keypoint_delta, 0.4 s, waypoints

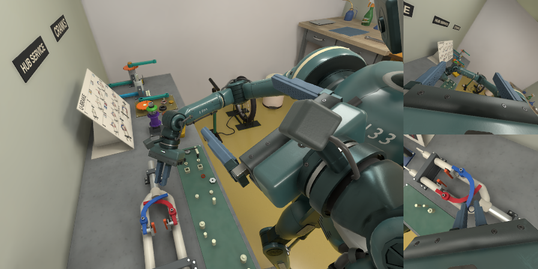R -169 575 464, -27 82 -50, -88 0 48, 16. L 50 160 243, -43 7 90, 82 -38 42, 110. Base. Camera 1518, -3 63 77, 100 5 0

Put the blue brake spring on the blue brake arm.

R451484418514500500519500488 L500500500 B500500500
